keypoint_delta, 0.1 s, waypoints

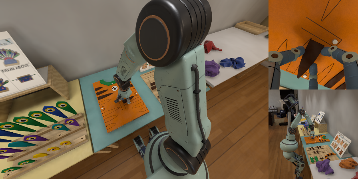R -63 617 334, 1 100 1, -47 0 88, 36, tips 0 -28 147, 22 13 146, -22 13 146. Base. Head -28 55. Camera 692, 0 82 57, 100 0 0

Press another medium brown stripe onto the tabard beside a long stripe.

R402500503491501512505501484t500505499i498498499m502497499 B500500500 E501500
